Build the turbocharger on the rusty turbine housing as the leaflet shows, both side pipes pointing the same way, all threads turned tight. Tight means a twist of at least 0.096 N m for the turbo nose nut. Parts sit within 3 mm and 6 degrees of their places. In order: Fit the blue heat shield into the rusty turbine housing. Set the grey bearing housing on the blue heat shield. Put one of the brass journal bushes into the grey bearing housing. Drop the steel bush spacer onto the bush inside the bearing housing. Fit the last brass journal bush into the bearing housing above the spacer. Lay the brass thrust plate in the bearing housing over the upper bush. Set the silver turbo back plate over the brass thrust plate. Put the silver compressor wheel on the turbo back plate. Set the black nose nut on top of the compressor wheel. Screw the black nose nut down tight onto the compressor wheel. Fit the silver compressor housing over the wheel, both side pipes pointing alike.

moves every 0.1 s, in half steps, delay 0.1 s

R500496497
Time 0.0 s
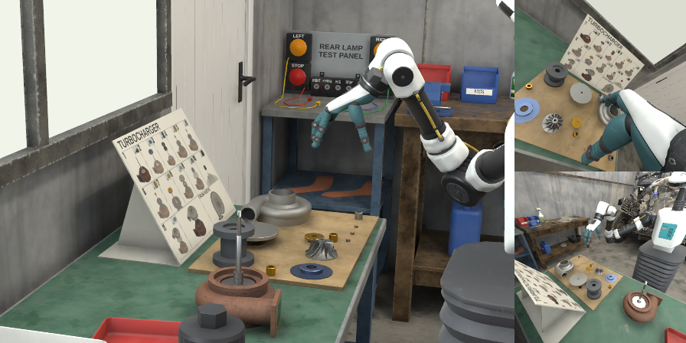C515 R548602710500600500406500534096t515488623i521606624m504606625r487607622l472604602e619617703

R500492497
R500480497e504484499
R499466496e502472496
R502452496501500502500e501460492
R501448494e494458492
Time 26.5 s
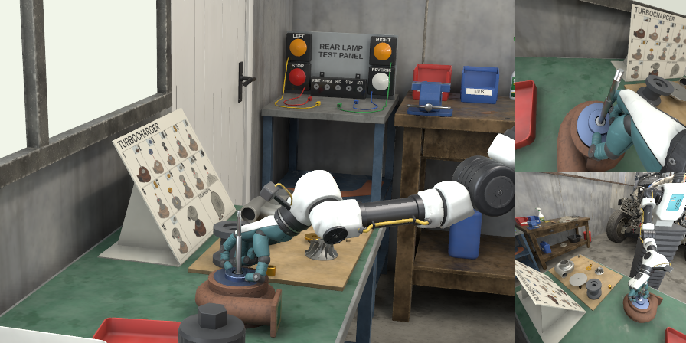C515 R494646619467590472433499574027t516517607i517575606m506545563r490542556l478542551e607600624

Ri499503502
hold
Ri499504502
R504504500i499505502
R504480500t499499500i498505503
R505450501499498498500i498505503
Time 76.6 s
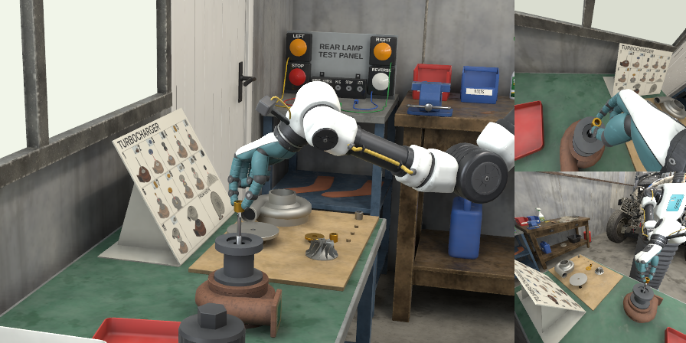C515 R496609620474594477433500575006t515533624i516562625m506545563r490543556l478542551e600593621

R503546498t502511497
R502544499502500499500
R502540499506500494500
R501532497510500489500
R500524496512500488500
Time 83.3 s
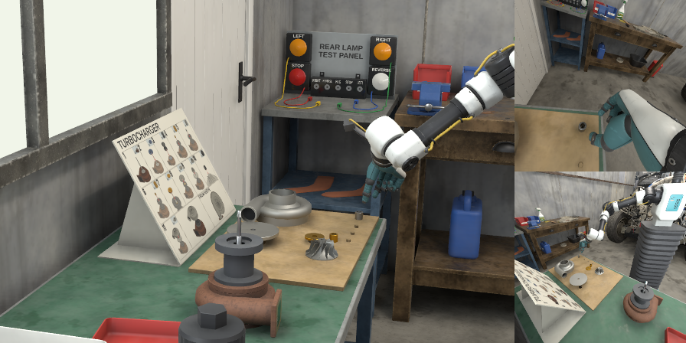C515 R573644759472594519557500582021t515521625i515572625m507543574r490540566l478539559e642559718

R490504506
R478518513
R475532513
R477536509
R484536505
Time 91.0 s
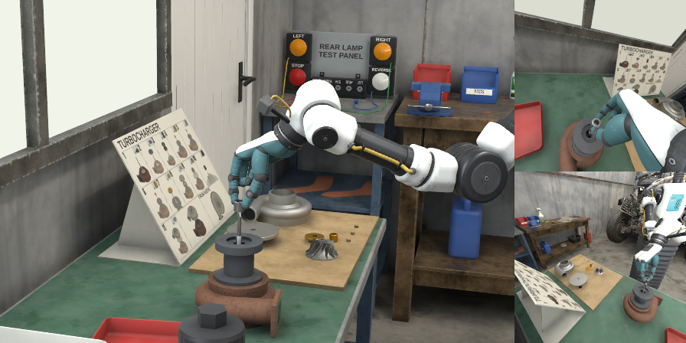C515 R496609620474594477433500574006t515532625i516562625m507545566r490542558l479541553e600593621

R503546498
R502544499
R502538499505500497500
R503534498512500493500
R501526495515500491500
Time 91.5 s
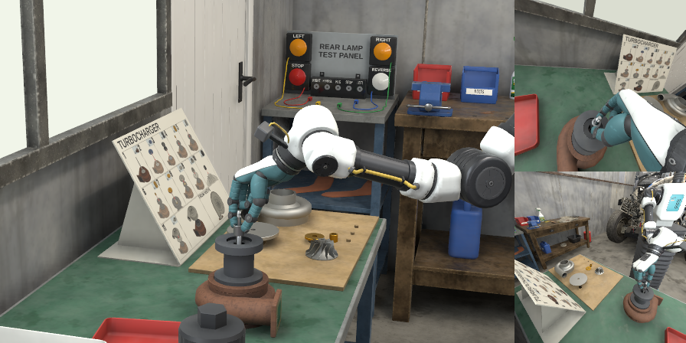C515 R496620620476595480433499574006t515532625i516562625m507545566r490542558l479541553e602596621

R501520495514500492500t500505499i500496499r500500501
R501506497510500497500t500502500i500499500r500500501
Rt500499500i500501500r500500499
Rt500497500i500503500r500500499
Rt500496500i500504500
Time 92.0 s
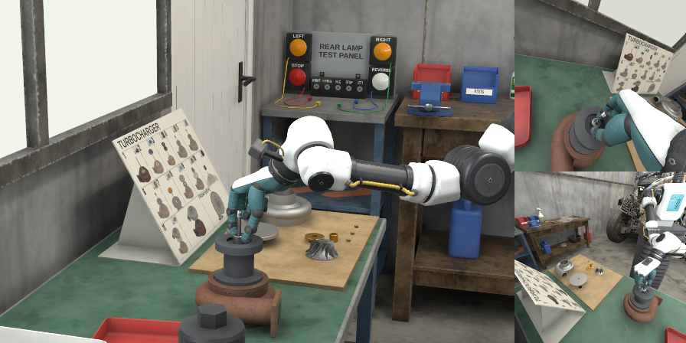C515 R496624620480597488433496574008t515531625i516563626m507545566r490542559l479541553e601594619

hold
Rt500497500m500500502r500500502l500500502
Rr500499505
hold
Rm500500502r500500502l500500502
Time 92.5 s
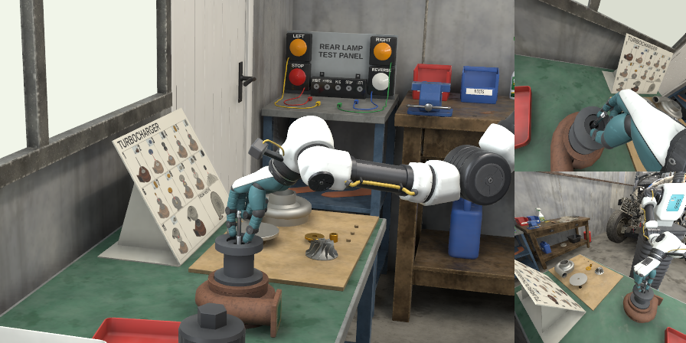C515 R496624620480597488433496574013t515527625i515567626m507544568r490541562l478540555e601594619

Rt500498500r500500501
Rm499500502
Rt500498499l501499501
R503498498m500499501
Rm500499501
hold
R509490506500502500500t500493501i500505500m500500502r500500501l500500501
R515476521500504500500t500492501m500500502r500500502l500500502
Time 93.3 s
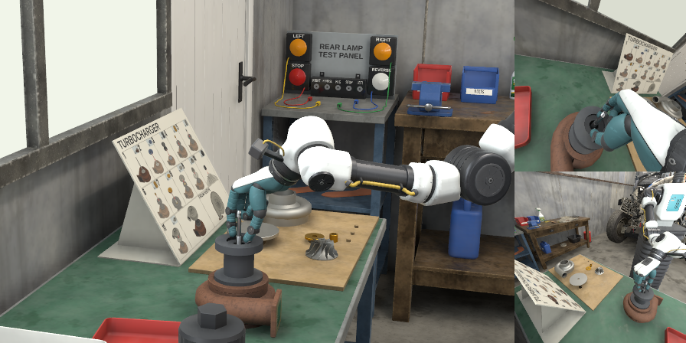C515 R496624620480597487433496574014t515527624i516567626m506543571r490541564l479539557e601594619

R530478545498510501500t499491501m500500502
R545494571497516502500t500498500m500500502
R557514587497520502500t500502500
R559518593499520503500
R559520593498520501500
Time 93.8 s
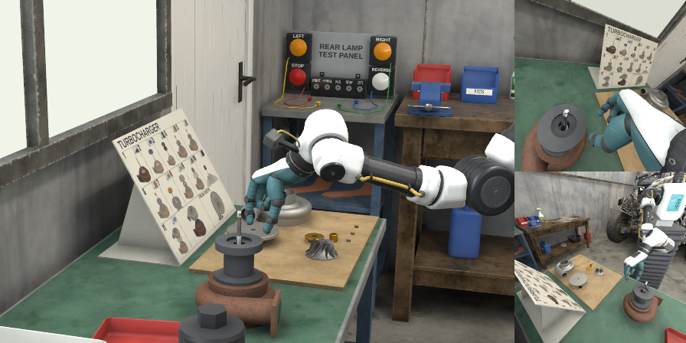C515 R504623633478597488441497581023t515519625i516572626m506543574r490541565l479539559e607601627

R558520591498520501500
R558520591498522501500
R558520589499522503500
R559520590499520503500
R560520592498520501500
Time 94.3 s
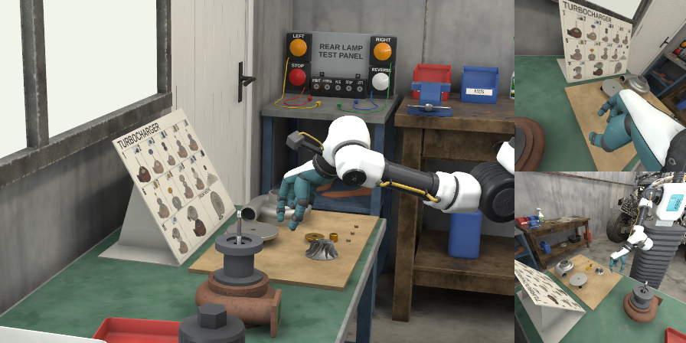C515 R520630660474596491459497591021t515521625i516572626m506543574r490541565l479539559e618609645

R559520593497520502500
R558520591498522504500
R557520590499522503500
R557518590499520503500
R557518590498520501500
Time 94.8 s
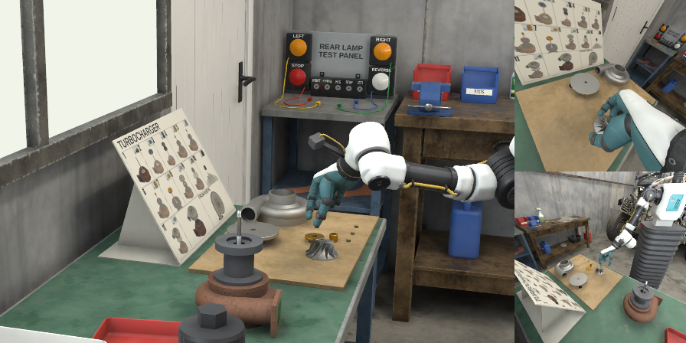C515 R534636684470595494476498597021t515521625i516572626m506543574r490541565l479539559e632608670

R558520591498520501500
R557520590499520503500
R557520590499520503500
R551518581499520503500
R544514572499518503500
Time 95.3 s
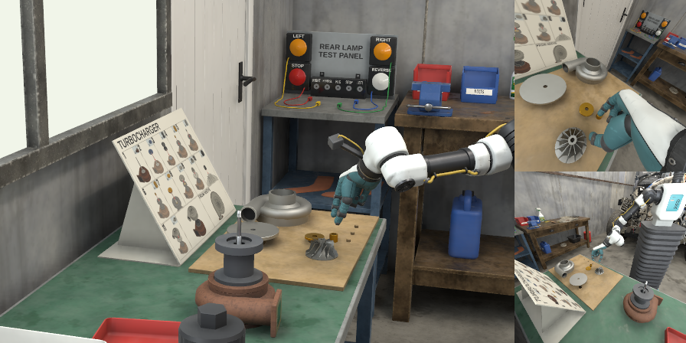C515 R548641707467594498493500600021t515521625i516572626m506543574r490541565l479539559e645595695

R534512556498514501500
R524508539500510500500
R516504523
R508500509
hold
